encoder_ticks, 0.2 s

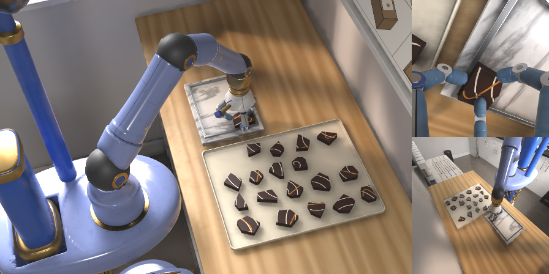R joints -25 44 7 98 -3 37 -56, 483 257 872, 0 5 -100, 2 100 5, 46, tips 0 -28 131, 28 16 133, -28 16 134. Torso joints 578. Base. Camera 118 -1040 2428, 12 63 -77, 96 -28 -8
1763,2551,2125,3160,2009,2470,1408,46,0,-28,131,28,16,133,-28,16,134,578,0,0,2048

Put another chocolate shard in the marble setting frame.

1764,2547,2125,3160,2009,2475,1408,49,0,-27,131,28,16,133,-32,18,135,578,0,0,2048
